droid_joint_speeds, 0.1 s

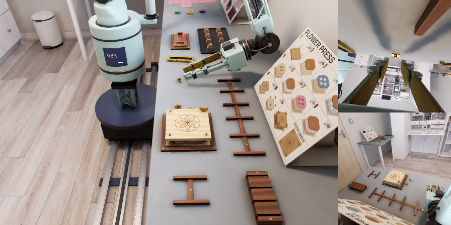R joints -58 60 92 -30 91 -15, 480 406 46, 2 -93 -38, 100 3 0, 42. Torso joints 22. Base. Camera 1473 364 674, -75 -4 -65, -2 100 -4

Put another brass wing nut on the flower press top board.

[0.02, 0.02, 0.04, -0.02, -0.06, 0.02, 0.76, 0.000, 0.000, 0.000, 0.00]
